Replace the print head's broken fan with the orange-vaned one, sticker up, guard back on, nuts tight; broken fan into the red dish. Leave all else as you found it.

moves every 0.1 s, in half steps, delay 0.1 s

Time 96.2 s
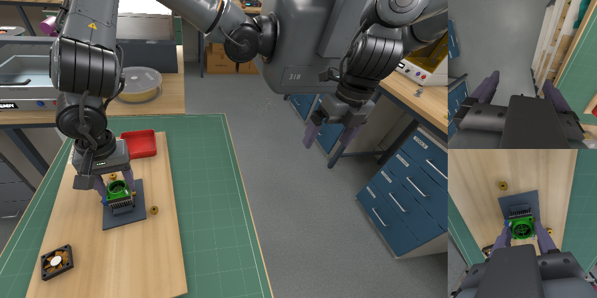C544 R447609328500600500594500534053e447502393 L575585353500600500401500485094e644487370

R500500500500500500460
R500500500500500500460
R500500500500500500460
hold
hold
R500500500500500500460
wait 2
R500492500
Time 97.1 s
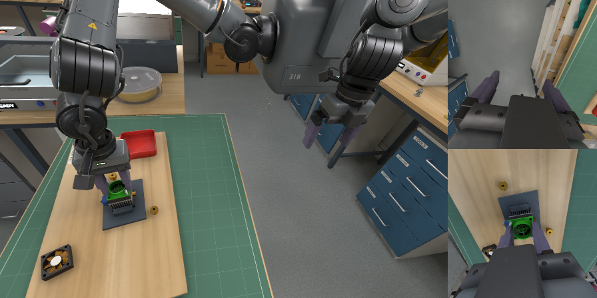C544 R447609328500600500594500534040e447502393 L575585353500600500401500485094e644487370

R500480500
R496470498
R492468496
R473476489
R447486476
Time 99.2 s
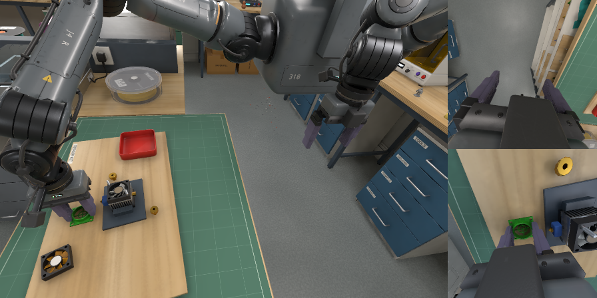C544 R425624318500600501594500534040e447514379 L575585353500600500401500485094e644487370

R501502502
hold
hold
R500496500
R500480500
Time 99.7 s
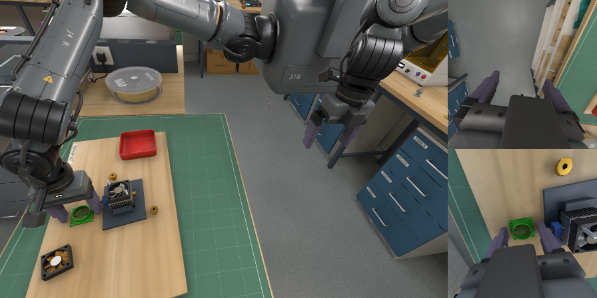C544 R425624318500600501594500534064e446514379 L575585353500600500401500485094e644487370

R500462500
R503436500
R509420505
R525422511
R542440520
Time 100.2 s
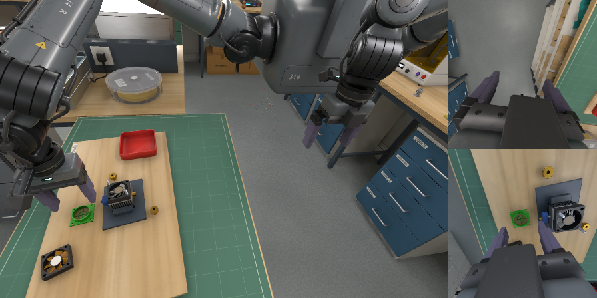C544 R427609319500600500594500534064e449506383 L575585353500600500401500485094e644487370

R561468527
R574490530
R570502531
R556502524
R536506515
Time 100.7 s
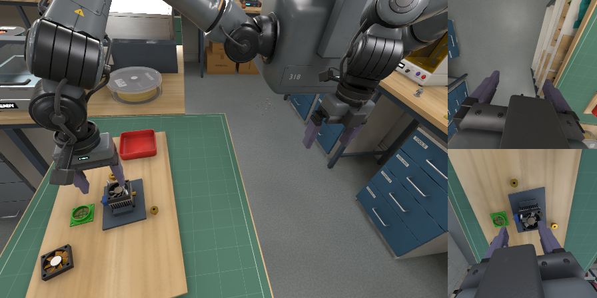C544 R444603326500600500594500534064e449499393 L575585353500600500401500485094e644487370

R519508508
hold
R500502500
R500502500
hold
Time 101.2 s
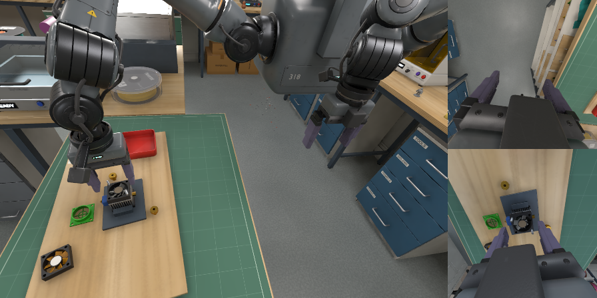C544 R447604328500600500594500534064e449499394 L575585353500600500401500485094e644487370

hold
hold
R500512500
R500526500
R500534500
R500532500
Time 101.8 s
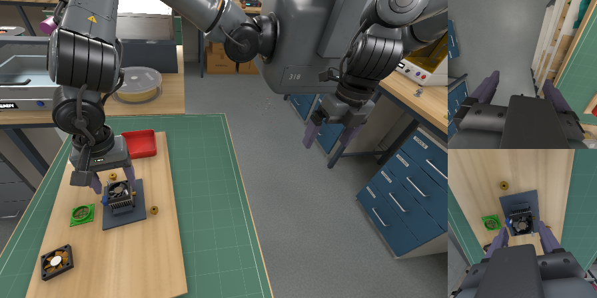C544 R447607328500600501594500534064e448501393 L575585353500600500401500485094e644487370

R500524500
R500518500
hold
R500502500
hold
